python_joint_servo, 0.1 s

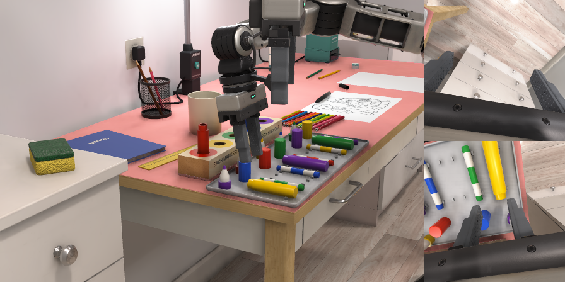R joints 103 5 -104 69 -63 85 -100, 458 27 824, -17 6 -98, 33 94 0, 37. L joints -15 130 34 98 131 -97 28, 376 322 1022, 0 0 -100, 0 100 0, 110. Torso joints 241. Base. Camera 306 1178 1212, 18 -94 -30, -98 -19 -1
right.servo_j([1.798, 0.084, -1.809, 1.204, -1.096, 1.487, -1.746])
right.gripper.move(0.037)
left.servo_j([-0.262, 2.272, 0.602, 1.711, 2.278, -1.686, 0.492])
left.gripper.move(0.110)
torso.move(0.241)
base.move(0.000, 0.000, 0.000)

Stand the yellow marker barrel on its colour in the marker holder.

right.servo_j([1.757, 0.052, -1.799, 1.109, -0.973, 1.541, -1.805])
left.servo_j([-0.262, 2.274, 0.602, 1.708, 2.279, -1.688, 0.491])
torso.move(0.240)
